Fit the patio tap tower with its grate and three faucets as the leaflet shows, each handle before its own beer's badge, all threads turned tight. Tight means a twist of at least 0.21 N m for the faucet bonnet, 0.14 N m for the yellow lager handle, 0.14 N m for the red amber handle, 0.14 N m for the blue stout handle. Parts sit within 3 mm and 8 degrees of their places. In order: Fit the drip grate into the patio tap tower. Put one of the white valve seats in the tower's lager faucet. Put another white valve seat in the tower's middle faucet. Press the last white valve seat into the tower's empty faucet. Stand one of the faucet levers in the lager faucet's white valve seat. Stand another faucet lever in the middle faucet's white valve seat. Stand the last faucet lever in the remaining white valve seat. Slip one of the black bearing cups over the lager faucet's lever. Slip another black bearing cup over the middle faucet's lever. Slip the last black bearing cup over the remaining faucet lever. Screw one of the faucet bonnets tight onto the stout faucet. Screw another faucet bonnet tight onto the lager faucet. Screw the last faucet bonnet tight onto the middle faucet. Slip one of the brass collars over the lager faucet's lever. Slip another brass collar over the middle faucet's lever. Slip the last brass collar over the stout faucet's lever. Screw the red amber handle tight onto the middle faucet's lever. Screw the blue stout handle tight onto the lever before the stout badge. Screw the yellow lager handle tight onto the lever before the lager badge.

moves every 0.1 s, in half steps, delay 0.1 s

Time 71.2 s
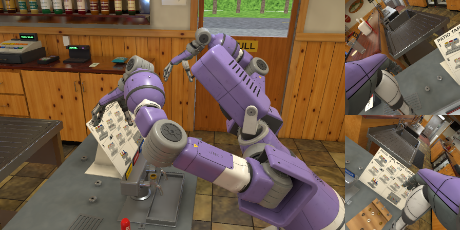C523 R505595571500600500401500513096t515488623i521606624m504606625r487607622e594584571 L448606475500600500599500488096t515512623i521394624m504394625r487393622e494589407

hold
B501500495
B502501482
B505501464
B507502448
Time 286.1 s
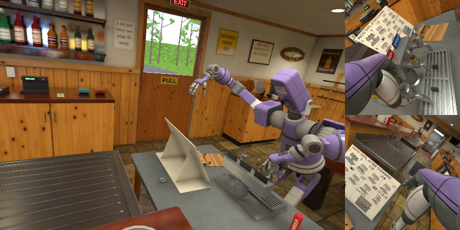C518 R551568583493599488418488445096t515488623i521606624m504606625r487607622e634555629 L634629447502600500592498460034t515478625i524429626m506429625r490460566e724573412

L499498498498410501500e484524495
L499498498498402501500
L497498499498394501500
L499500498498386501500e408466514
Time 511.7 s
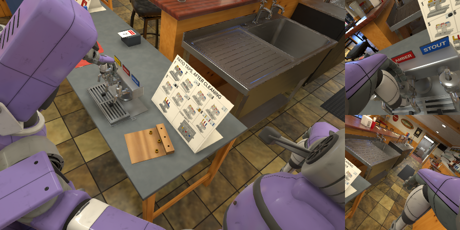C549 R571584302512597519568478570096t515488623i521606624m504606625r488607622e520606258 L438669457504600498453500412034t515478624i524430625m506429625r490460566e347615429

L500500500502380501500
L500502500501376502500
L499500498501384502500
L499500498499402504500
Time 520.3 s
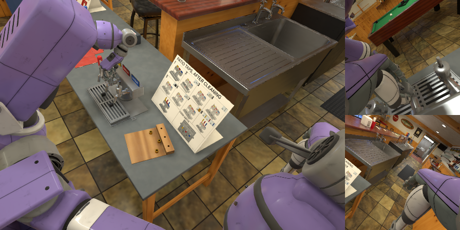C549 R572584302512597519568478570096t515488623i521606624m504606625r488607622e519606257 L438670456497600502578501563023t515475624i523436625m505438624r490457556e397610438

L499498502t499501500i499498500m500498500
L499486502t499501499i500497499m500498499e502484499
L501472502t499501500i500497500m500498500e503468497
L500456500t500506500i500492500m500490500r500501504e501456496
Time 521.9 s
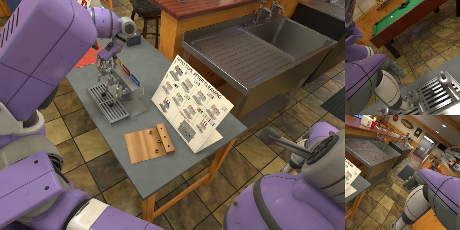C549 R572584302512597519568478570096t515488623i521606624m504606625r488607622e519606257 L437657457497600502578501562052t515491626i522413627m505437617r490460566e398597436

Lt500517497i494485496m501513465
Li498493498m501504483
Li498497499m501500492
hold
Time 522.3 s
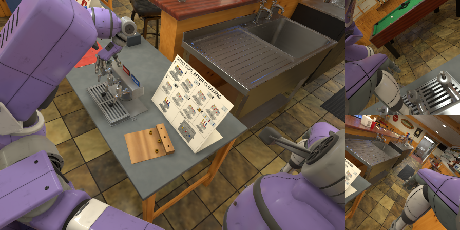C549 R572584302512597519568478570096t515488623i521606624m504606625r488607622e519606257 L437657457497600502578501562071t515511623i516394624m506456578r490460566e398597436

Li499500500m500500497
hold
hold
L505480495500488500500t500496501i500501500e507482496
L513464488500474500500t500488502i500506502e512472492
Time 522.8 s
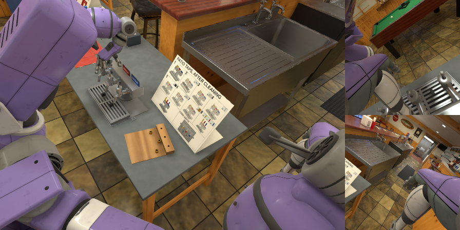C549 R572584302512597519568478570096t515488623i521606624m504606625r488607622e519606257 L437657457497600502578501562072t515512623i515394624m506456574r490460566e398597436

L527468478500450500500t501485501i500511502e508480492
L535490469498430501500t500486496i500515499e506498498
L540502466498416501500t500489490i500512496e491516507
L540504466498414499500t501488483i500509490
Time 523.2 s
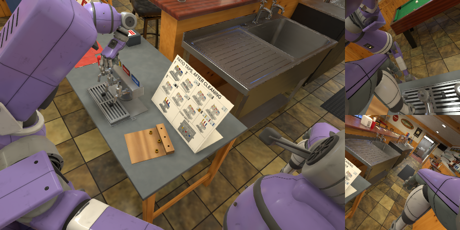C549 R572584302512597519568478570096t515488623i521606624m504606625r488607622e519606257 L443652452496600501549501587047t515494622i515410625m506456574r490460566e399594435

L539506462498414499500t501491487i501510484e455522510
L539504462497414497500t501489492i501511487e443520510
L541506461497412497500t501489497i501510493e434528510
L542506463497410497500t500494499i501510498
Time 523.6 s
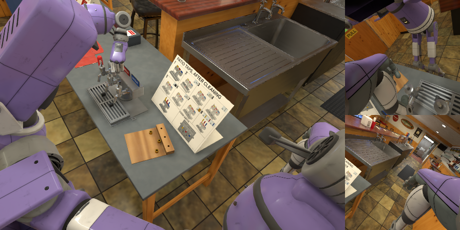C549 R572584302512597519568478570096t515488623i521606624m504606625r488607622e519606257 L451653444497600498491502600026t517481607i516424608m506456574r490460566e392598437

L541510461497410497500i501505499
L541512461499412496500i501504500
L541512461499412496500
L539514462499414496500t501498500
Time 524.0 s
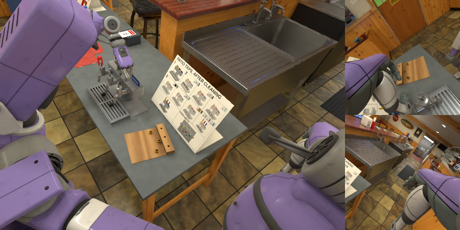C549 R572584302512597519568478570096t515488623i521606624m504606625r488607622e519606257 L460655436500600496434503575018t516477607i517431608m506456574r490460566e379601438

L537516463501416496500t501499499i500502499
L539518462501418496500i499500500
L536518465501426496500t500499500
L533518468501432496500i500499500e506486498
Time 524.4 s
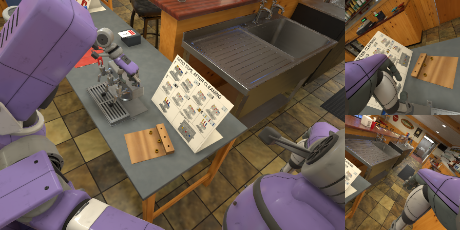C549 R571584302512597519568478570096t515488623i521606624m504606625r488607622e519606257 L468658429503600497404503527016t517475606i517432608m506456574r490460566e371600436

L531520469501436496500e516502504
L531522469501438496500e534520509
L533524468501434498500e547526514
L535528469503430497500e574524512
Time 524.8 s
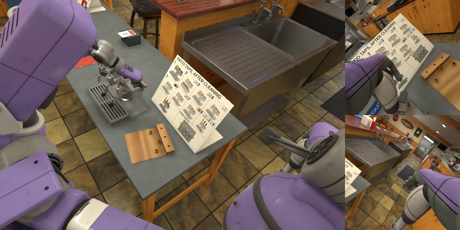C549 R571584302512597519568478570096t515488623i521606624m504606625r488607622e519606257 L474663423505600499402505482016t517474606i517432608m506456574r490460566e375600437

L538536466503422497500e606516508
L544542463503416497500e636512495
L545550460503414497500e659516480
L544560458504412499500e668528463
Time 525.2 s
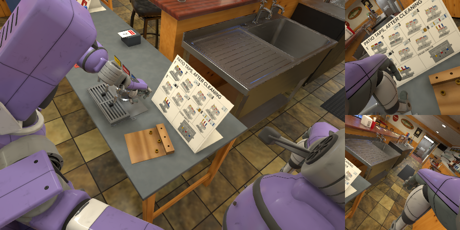C549 R572584302512597519568478570096t515488623i521606624m504606625r488607622e519606257 L482670416505600504426507433016t517474606i517432608m506456574r490460566e395604438

L543570459504410499500e665538445
L541584461502414501500e651552431
L538604464502422501500
L529606471502436501500
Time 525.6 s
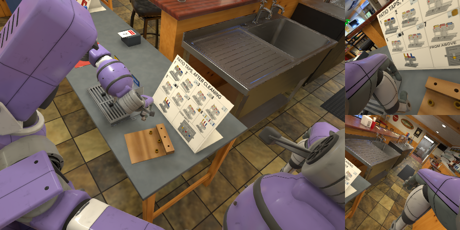C549 R571584302512597519568478570096t515488623i521606624m504606625r488607622e519606257 L491685409502600508478508403016t517474606i517432608m506456574r490460566e427611428

L517586485502462501500
L507560494502482499500
L501528498
L499508498
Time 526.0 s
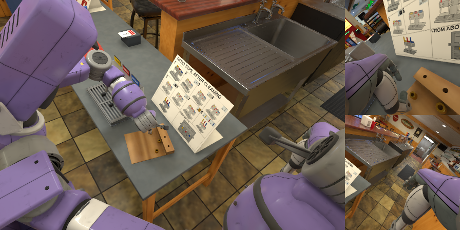C549 R572584302512597519568478570096t515488623i521606624m504606625r488607622e519606257 L494701406500600509502509400016t517474606i517432608m506456574r490460566e439626418

hold
hold
L501516502498500501500e503502497
L502534501
L502546499
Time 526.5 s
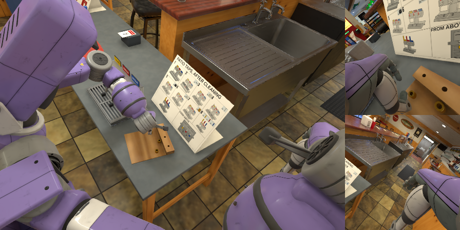C549 R572584302512597519568478570096t515488623i521606624m504606625r488607622e519606257 L494702406500600509501509400016t517474606i517432608m506456574r490460566e440627418

L501544498
L499538498
L500528500
hold
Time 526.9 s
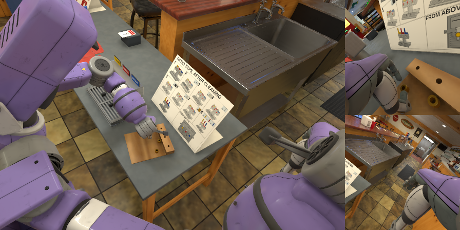C549 R572584302512597519568478570096t515488623i521606624m504606625r488607622e519606257 L494711405500600508502508400016t517474606i517432608m506456574r490460566e441632416

hold
L500500500
hold
Lt500497500i500503500
Lt500495500i500505500
hold
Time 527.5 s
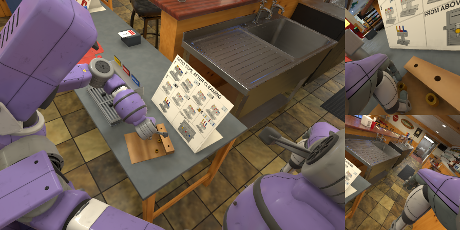C549 R572584302512597519568478570096t515488623i521606624m504606625r488607622e519606257 L494713406500600508501508400014t517473607i517433608m506456574r490460566e441633415

Li500505500
Li500505500
Lt500498500i500505500
Lt501498500i501505500
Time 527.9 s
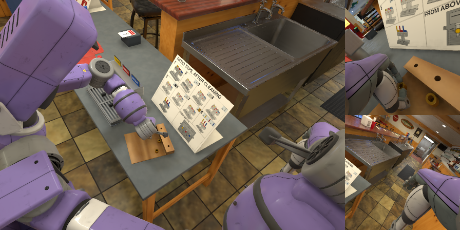C549 R572584302512597519568478570096t515488623i521606624m504606625r488607622e519606257 L494713406500600508501508400007t517469607i518439608m506457574r490460566e441633415

Lt500501499i500501499
Lt500499498i500502498m500500499r500500499
Lt500497498i500503498m500500497r500500497
hold
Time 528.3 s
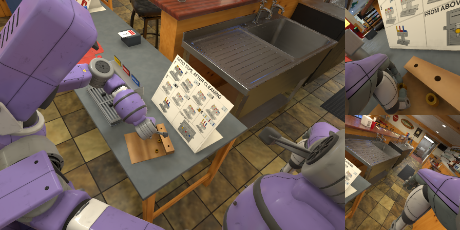C549 R572584302512597519568478570096t515488623i521606624m504606625r488607622e519606257 L494713406500600508501508400006t517469606i518440607m506456574r490460566e441633415

L500498500i501504499m500500497r500500497
L500494500t500497499m500500497r500500497
L500488500m500500497
L500484500m500500497r500500497
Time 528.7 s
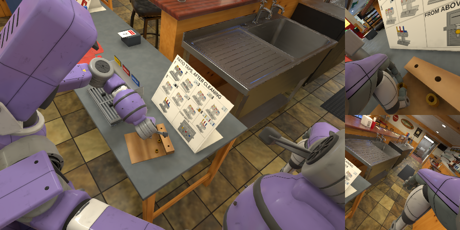C549 R572584302512597519568478570096t515488623i521606624m504606625r488607622e519606257 L494712406500600508501508400005t518468606i519440608m506456569r490460561e441633415

L500476500
L500472500m500500497r500499498e500476506
L500478500
hold
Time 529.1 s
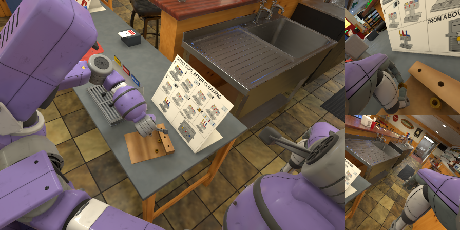C549 R572584302512597519568478570096t515488623i521606624m504606625r488607622e519606257 L494707406500600508501508400005t518467606i519440608m506456566r490459559e440630417

Lt500498499m500499499r500499499
hold
L500496500
L499474502500502500500
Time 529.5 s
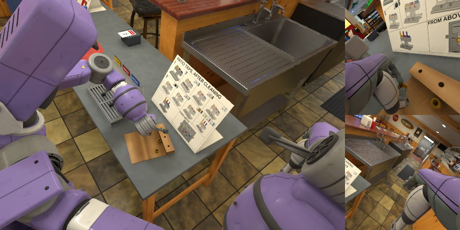C549 R572584302512597519568478570096t515488623i521606624m504606625r488607622e519606257 L494707405500600508501508400005t518468606i519440608m506455565r490458558e440629417

L497446505
L490414515500508500500
L480392526501514502500e461426540
L468386542501520502500e439416550
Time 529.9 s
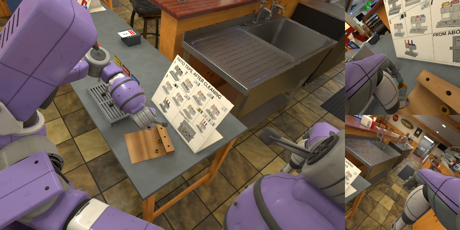C549 R572584302512597519568478570096t515488623i521606624m504606625r488607622e519606257 L493694407501600509497509400005t518468606i519440608m506455565r490458558e438623420

L459390553501526502500e418418554
L447402565501532502500e391430557
L441412572501538502500e371438553
L431424582501544502500e346456549
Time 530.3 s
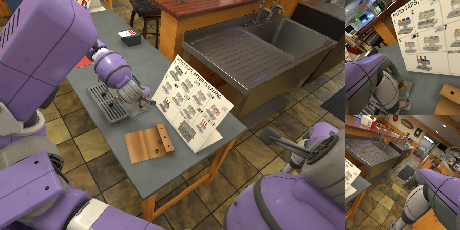C549 R572584302512597519568478570096t515488623i521606624m504606625r488607622e520606257 L484673419501600509478509403005t518468606i519440608m506455565r490458558e422607431

Re501500498 L426438583500546500500e331476535
L420450587500546500500e321498519
L417456590501548502500e318516501
L413466591501550502500e325532483
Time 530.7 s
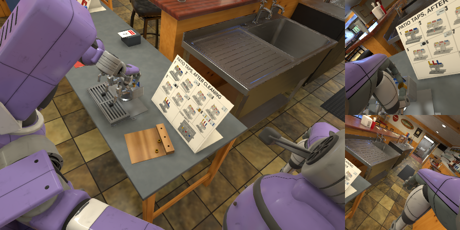C549 R572584302512597519568478570096t515488623i521606624m504606625r488607622e519606257 L469660436504600508448509415005t518468606i519440608m506455565r490458558e388601438

L411470589502552499500e336540465
L405478591502552499500
L403482592502552499500
L404486589502552499500
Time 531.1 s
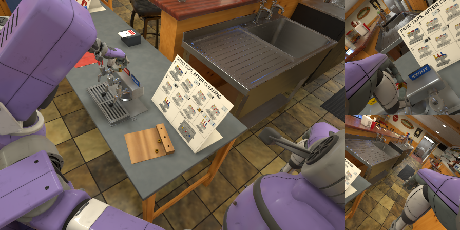C549 R571584302512597519568478570096t515488623i521606624m504606625r488607622e520606257 L450655454507600507421510439005t518468606i519440608m506455565r490458558e355609432

L402490588502554499500
L401494584502554499500
L407500576502550499500
L437518551502536499500
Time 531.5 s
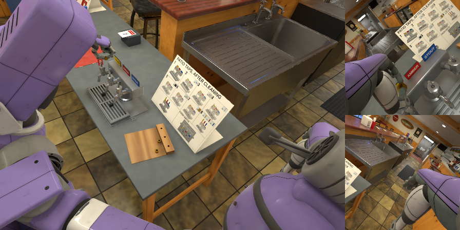C549 R571584302512597519568478570096t515488623i521606624m504606625r488607622e520606257 L431653471510599505405511471005t518468606i519440608m506455565r490458558e341616425

L464532529502520499500
L488528508502508501500
L496514501
hold
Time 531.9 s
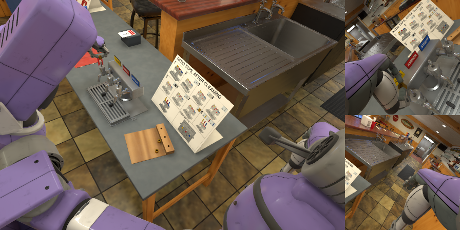C549 R572584302512597519568478570096t515488623i521606624m504606625r488607622e520606257 L424657477511599505402512484005t518468606i519440608m506455565r490458558e340616424

hold
L501512496499500502500
L500522494
L500526494501500502500
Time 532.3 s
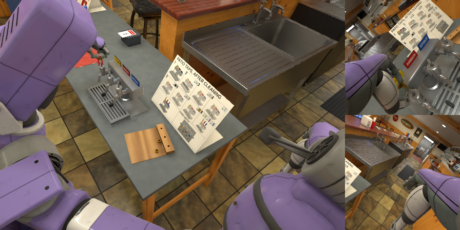C549 R572584302512597519568478570096t515488623i521606624m504606625r488607622e520606257 L424659476510599505402511484005t518468606i519440608m506455565r490458558e340616424

L499520498
L499526498
L500532500
L500532500
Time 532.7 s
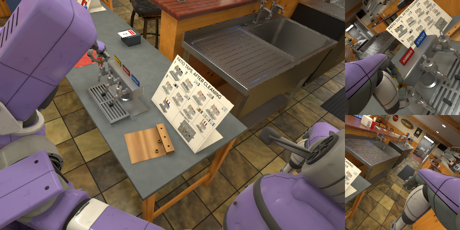C549 R572584302512597519568478570096t515488623i521606624m504606625r488607622e520606257 L424664476510599505402510484005t518468606i519440608m506455565r490458558e340617424

L500522500
hold
L500504500
hold
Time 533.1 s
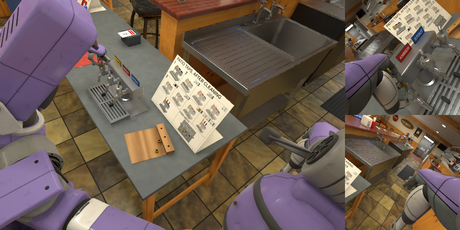C549 R572584302512597519568478570096t515488623i521606624m504606625r488607622e520606257 L424668476510599505402510484005t518468606i519440608m506455565r490458558e340617424

hold
Lt500499500i500503499
L500500500500502500500t499500500i500501500
Lt500501500i500499500
L500496500500500500500t500502500i500498500
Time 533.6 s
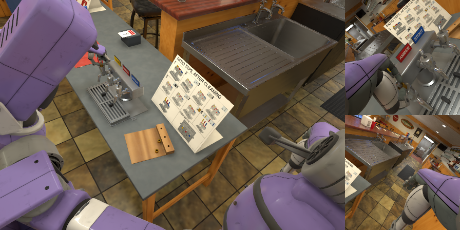C549 R572584302512597519568478570096t515488623i521606624m504606625r488607622e520606257 L424668476510599505402510485005t517468607i518440608m506455565r490458558e340617424

L500482500t500503500i500497500
L500462500t500503500i500497500
L500452500t500503500i499495500m500501504r500501503
L500452500i499497499m500500506r500501505
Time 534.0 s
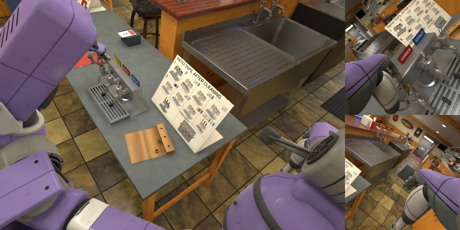C549 R572584302512597519568478570096t515488623i521606624m504606625r488607622e520606257 L424665476510599505402510485010t517471607i518437609m506455565r490458558e340617424

L500470500m500501507r500501506
Lm500500505r500501505
Lm500500503
Lm500500502
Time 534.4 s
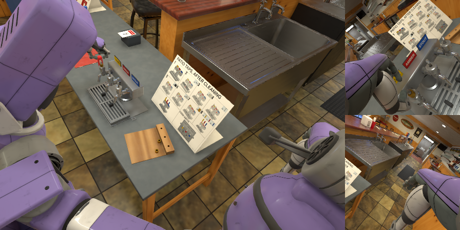C549 R572584302512597519568478570096t515488623i521606624m504606625r488607622e520606257 L424658476510599505402510485013t517473607i517434608m506457572r490459564e340616424

L502496499t500501500i500498500r500500501
L512480492500504500500
L529466484500510500500
L562472462500522500500
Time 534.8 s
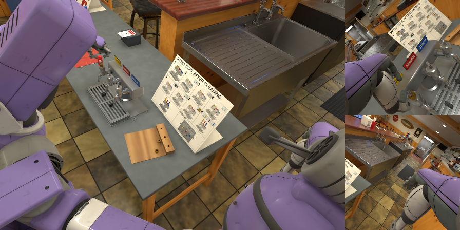C549 R571584302512597519568478570096t515488623i521606624m504606625r488607622e520606257 L425656475510599505401510486015t517474607i517432608m506457574r490460566e340616424

L592490441498534501500
L606502427498540501500
L606506420498540501500
L603510415498540501500e569478533
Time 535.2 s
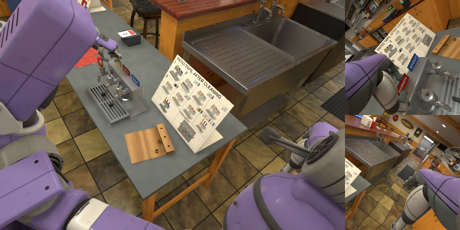C549 R572584302512597519568478570096t515488623i521606624m504606625r488607622e520606257 L443654463510599502401510510015t517474607i517432608m506457574r490460566e349613430

L600512412498540501500e578478532
L596514411499540498500e580482527
L592520406498540501500e586488524
L589522402498540501500e590492518
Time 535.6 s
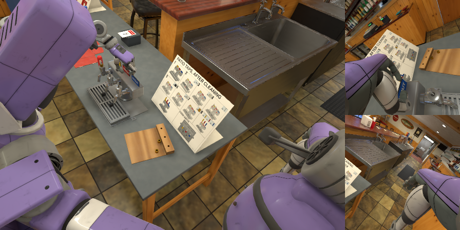C549 R572584302512597519568478570096t515488623i521606624m504606625r488607622e519606257 L464656444510600498408510537015t517474607i517432608m506457574r490460566e365609436

L583528402498540501500e593498513
L580534399499540498500e596504508
L576540400499538498500e594510503
L572548395500538500500e601516497
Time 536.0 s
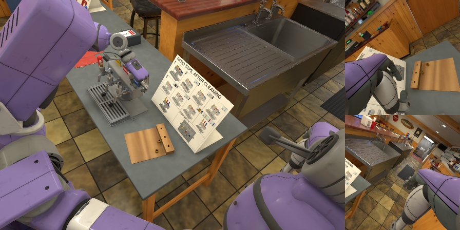C549 R572584302512597519568478570096t515488623i521606624m504606625r488607622e520606257 L480662424508600495422509562015t517474607i517432608m506457574r490460566e384608439

L567550398498536501500e603524490
L561556398498536501500e597526483
L557564399500534500500
L550572403500534500500
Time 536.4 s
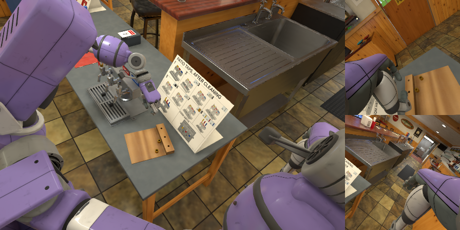C549 R572584302512597519568478570096t515488623i521606624m504606625r488607622e520606257 L494674403505600493440509580015t517474607i517432608m506457574r490460566e406612437

L544578407500532500500
L539590410500530500500e583556456
L532592422500524500500e572556455
L519584449500516500500e548550464
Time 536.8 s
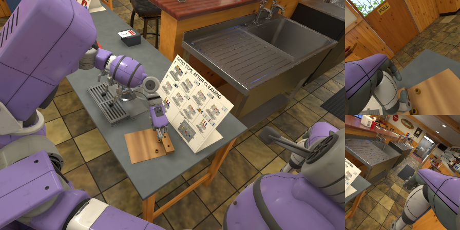C549 R572584302512597519568478570096t515488623i521606624m504606625r488607622e520606257 L503690384503600492459509591015t517474607i517432608m506457574r490460566e424622429

L509564473499508498500
L504536491501504498500
hold
hold
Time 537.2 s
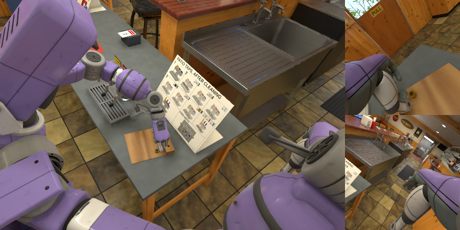C549 R572584302512597519568478570096t515488623i521606624m504606625r488607622e520606258 L504701378503600491465509593015t517474607i517432608m506457574r490460566e431631424

hold
L498516501
L498534501
L498546499
L500544500
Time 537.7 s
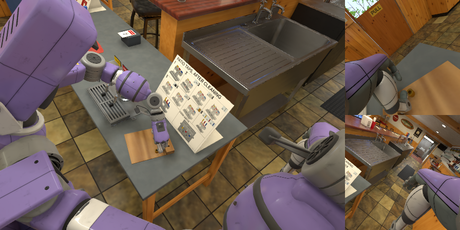C549 R572584302512597519568478570096t515488623i521606624m504606625r488607622e520606258 L504705378503600492465509593015t517474607i517432608m506457574r490460566e431633423

L500536500
L500526500
L500514500
L500506500
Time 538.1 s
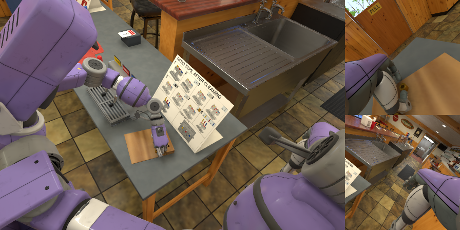C549 R572584302512597519568478570096t515488623i521606624m504606625r488607622e520606258 L504712378503600492465509593015t517474607i517432608m506457574r490460566e432638421

hold
hold
Lt500495500i500505500
hold
Li501505500
